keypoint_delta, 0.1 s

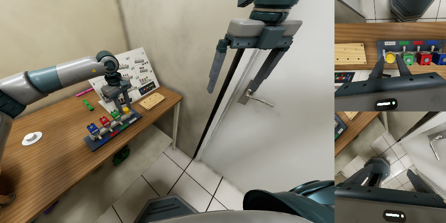R 204 199 298, 0 100 0, 100 0 6, 128. L -235 439 446, 0 100 0, -56 0 -83, 42. Base. Camera 514, 0 72 70, 100 0 0

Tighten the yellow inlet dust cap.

R500500500500500500500500500 L500500500522500533478500467 B500500500
